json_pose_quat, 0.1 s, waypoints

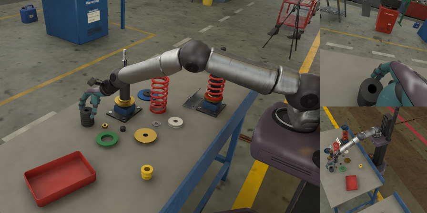R 823 180 806, 10 37 -93, 96 -27 0, 66, tips 15 6 124, 24 87 126, 7 87 125, -10 39 65, -22 39 59. Base. Camera 65 869 1502, 42 -72 -55, -84 -54 7
{"arm": {"position": [0.823, 0.180, 0.806], "rotation": [0.117, -0.781, -0.594, -0.153], "gripper": 0.066, "thumb": [0.015, 0.006, 0.124], "index": [0.024, 0.087, 0.126], "middle": [0.007, 0.087, 0.125], "ring": [-0.010, 0.039, 0.065], "little": [-0.022, 0.039, 0.059]}, "base": [0.000, 0.000, 0.000]}

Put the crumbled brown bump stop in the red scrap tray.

{"arm": {"position": [0.823, 0.180, 0.837], "thumb": [0.014, 0.006, 0.124], "index": [0.024, 0.087, 0.125], "ring": [-0.010, 0.040, 0.066], "little": [-0.021, 0.039, 0.058]}}
